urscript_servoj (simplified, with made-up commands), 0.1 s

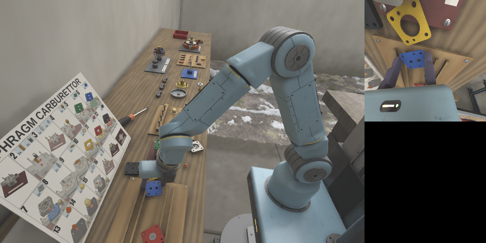R joints -5 26 15 114 -27 38 -90, 522 131 22, 17 0 -99, -91 -38 -15, 50. Torso joints 432. Camera 450 539 579, 5 -80 -60, -99 -13 8
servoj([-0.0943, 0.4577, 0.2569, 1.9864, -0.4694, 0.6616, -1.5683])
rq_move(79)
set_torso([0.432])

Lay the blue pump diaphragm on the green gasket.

servoj([-0.0916, 0.4444, 0.2624, 1.9853, -0.4676, 0.6783, -1.5767])
rq_move(89)
